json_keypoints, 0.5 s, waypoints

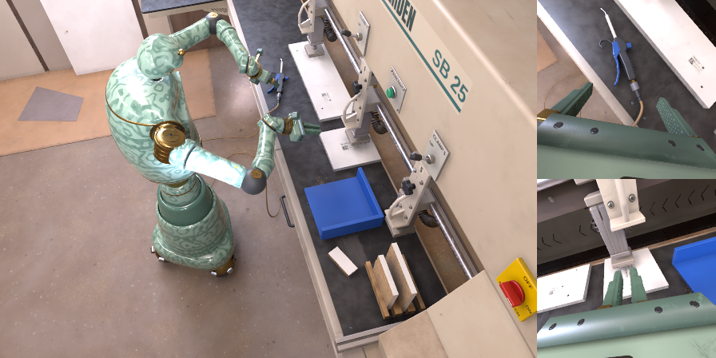R 620 -153 1066, 93 -5 -36, -6 -100 -2, 14. L 495 220 1035, 43 37 -82, 64 -77 0, 110. Base. Camera 212 -1251 2379, 10 57 -82, 97 -23 -4
{"right": {"points": [508.4, -147.0, 1108.8, 621.2, -136.5, 1065.8, 619.1, -170.1, 1065.3]}, "left": {"points": [443.4, 175.8, 1134.0, 537.3, 169.9, 1035.2, 453.6, 269.4, 1035.2]}, "base": [0.0, 0.0, 0.000]}

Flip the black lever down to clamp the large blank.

{"right": {"points": [510.8, -138.7, 1224.8, 627.6, -132.6, 1194.0, 625.0, -163.3, 1193.5]}, "left": {"points": [443.3, 175.8, 1134.1, 537.3, 169.9, 1035.2, 453.6, 269.4, 1035.3]}, "base": [0.2, 0.0, 0.000]}
